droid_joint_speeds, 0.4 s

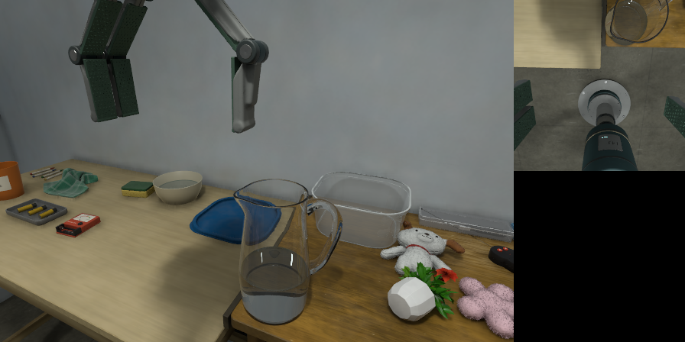R joints -7 -6 109 0 90 7, 578 65 1232, 0 0 -100, 0 -100 0, 164. Torso joints 179. Camera 326 -159 1297, 84 41 -36, 43 -90 -1

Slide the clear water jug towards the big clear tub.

[0.00, 0.01, 0.00, 0.00, 0.00, -0.09, 0.02, 0.000]
